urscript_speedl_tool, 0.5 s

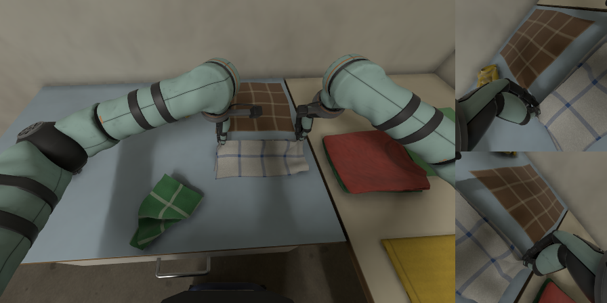R 200 394 324, 1 95 -31, -6 31 95, 0, tips 13 39 102, 18 44 105, 3 43 104. L -14 392 312, 1 95 -31, 6 -31 -95, 0, tips 14 -36 103, 18 -47 105, 4 -44 103. Base. Head 0 38. Camera 567, 0 82 58, 100 0 0

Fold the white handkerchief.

speedl(in_tool([-0.001, 0.058, 0.035, 0.18, -0.01, 0.02]), a=5) # right
rq_move(255) # right
set_thumb([0.000, 0.000, 0.000]) # right
set_index([0.000, -0.004, -0.003]) # right
set_middle([0.000, -0.002, 0.000]) # right
speedl(in_tool([0.002, -0.058, 0.036, -0.18, 0.01, 0.01]), a=5) # left
rq_move(255) # left
set_thumb([0.000, 0.000, 0.000]) # left
set_index([0.000, 0.000, 0.000]) # left
set_middle([0.000, 0.000, 0.000]) # left
set_base([0.000, 0.000, 0.000])
set_head([0.00, 0.00])
